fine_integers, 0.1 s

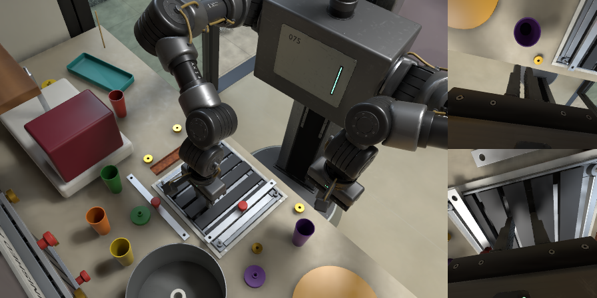R 529 -23 34, -3 0 -100, -11 -99 0, 29. L 395 224 122, 0 0 -100, -11 -99 0, 8. Base. Camera 855 281 886, -46 -35 -82, -64 77 3
52936,-2265,3398,-31355,1799,482,2941,39537,22438,12197,31355,-1750,-17,845,0,0,0

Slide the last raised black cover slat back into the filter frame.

52910,-2250,3365,-31380,1801,227,2349,39522,22442,12201,31355,-1750,-16,922,-7,0,-3
